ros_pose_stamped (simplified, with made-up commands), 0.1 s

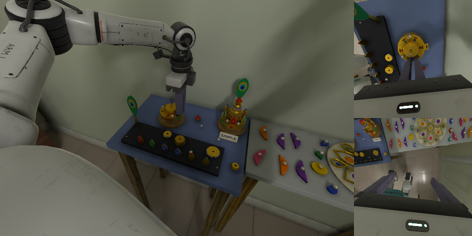R 404 -174 362, 0 0 -100, 0 -100 0, 128. L 508 331 47, 0 0 -100, 96 28 0, 10. Base. Head 38 43. Camera 135 52 437, 58 46 -68, 62 -78 0
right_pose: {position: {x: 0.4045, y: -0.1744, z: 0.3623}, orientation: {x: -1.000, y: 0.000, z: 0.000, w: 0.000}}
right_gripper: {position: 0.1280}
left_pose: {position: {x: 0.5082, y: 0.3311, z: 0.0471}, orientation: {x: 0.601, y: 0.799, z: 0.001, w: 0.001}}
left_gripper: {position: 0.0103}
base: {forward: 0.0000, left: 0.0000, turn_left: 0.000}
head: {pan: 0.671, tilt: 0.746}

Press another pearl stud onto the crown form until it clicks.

right_pose: {position: {x: 0.4043, y: -0.1746, z: 0.3620}, orientation: {x: -1.000, y: 0.000, z: 0.000, w: 0.000}}
left_pose: {position: {x: 0.5082, y: 0.3310, z: 0.0481}, orientation: {x: 0.601, y: 0.799, z: 0.001, w: 0.001}}
left_gripper: {position: 0.0253}
base: {forward: -0.0002, left: 0.0000, turn_left: 0.000}
